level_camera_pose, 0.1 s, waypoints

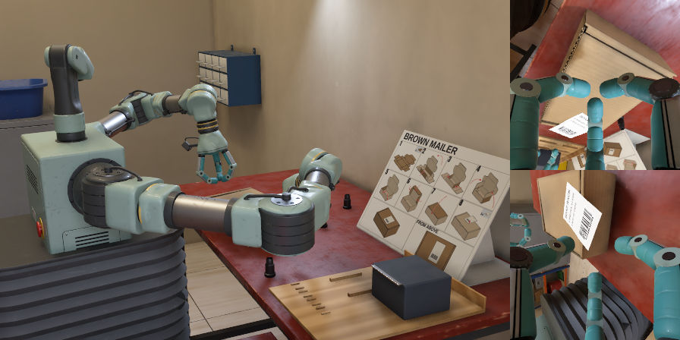R 64 482 1392, -28 61 74, -11 74 -66, 50, tips 0 -34 146, 28 17 146, -28 16 147. L -114 479 1638, 17 98 -6, -1 6 100, 13, tips 0 14 133, 13 -7 133, -13 -7 133. Base. Camera 604, -1 26 96, 100 3 0
R516620598472561574489574434050t500500500i500500500m500500500 L472620659517598494499506600013t500500500i500500500m500500500 B500500500

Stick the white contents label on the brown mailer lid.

R515627603467548582504587451039t500506500i495497500m505497500 L476625653519598495498505600001t500495500i494503500m507504500
